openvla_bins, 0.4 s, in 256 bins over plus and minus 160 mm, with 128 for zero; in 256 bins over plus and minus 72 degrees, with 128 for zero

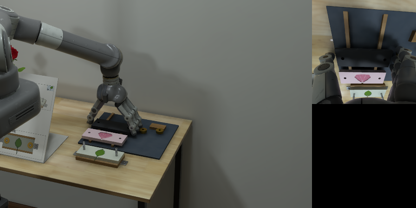R -164 76 2005, 1 89 46, 95 13 -28, 152, tips 0 -98 173, 30 97 175, 0 95 175, -30 95 175. Camera 1801, 2 -88 -47

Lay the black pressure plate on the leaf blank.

128 128 128 128 128 128 237 128 138 130 128 119 130 128 118 130 128 119 130
